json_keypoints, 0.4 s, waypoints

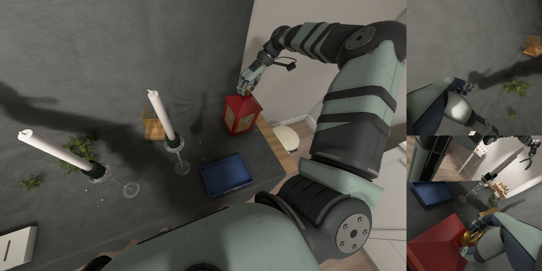R 510 -359 238, -1 -1 -100, -13 99 0, 36, tips 13 15 104, 21 64 105, 5 63 106, -8 35 49. L 419 552 520, 0 0 -100, -98 19 0, 81, tips 13 10 103, 18 -89 104, 3 -90 105, -11 -90 102. Base. Head -20 59. Camera 119 -23 686, 48 -18 -86, -34 -94 0
{"right": {"points": [510.8, -358.4, 357.9, 513.5, -386.7, 238.0, 506.4, -331.3, 237.8], "thumb": [12.6, 15.2, 104.2], "index": [20.6, 63.8, 105.3], "middle": [4.9, 63.5, 105.6], "ring": [-8.1, 34.9, 49.3]}, "left": {"points": [418.8, 552.0, 639.9, 369.2, 561.6, 520.0, 467.9, 542.2, 519.8], "thumb": [12.6, 10.3, 103.3], "index": [17.7, -89.0, 104.3], "middle": [3.4, -89.5, 105.3], "ring": [-10.6, -90.1, 102.1]}, "base": [0.0, 0.0, 0.000], "head": [-0.348, 1.030]}

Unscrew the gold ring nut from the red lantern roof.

{"right": {"points": [509.1, -357.2, 357.1, 488.1, -378.4, 237.2, 529.1, -336.4, 237.0], "thumb": [12.5, 14.1, 104.1], "index": [19.6, 64.8, 105.3], "middle": [4.9, 65.2, 105.6], "ring": [-8.1, 34.1, 55.4]}, "left": {"points": [418.7, 552.5, 639.7, 369.1, 561.9, 519.8, 467.8, 542.5, 519.7]}, "base": [-0.1, -0.1, 0.000]}
